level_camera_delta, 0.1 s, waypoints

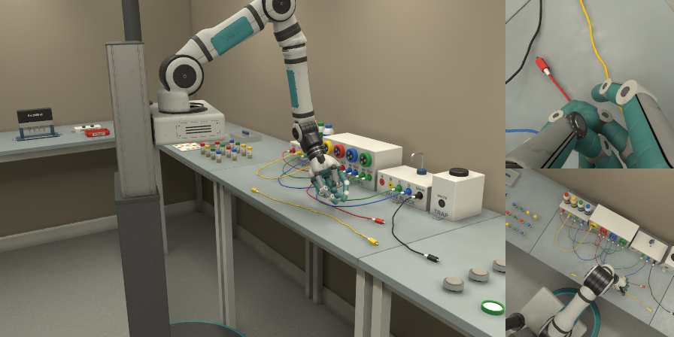R 252 519 1460, 35 77 -54, -40 64 65, 21, tips 0 31 93, 16 -5 147, -4 -9 130, 7 -12 110, -15 -5 147. Base. Camera 578, -1 27 96, 100 3 0

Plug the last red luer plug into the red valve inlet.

R527494498501493499505t500497508i499500500m497498496r506495483l499501500 B500500500
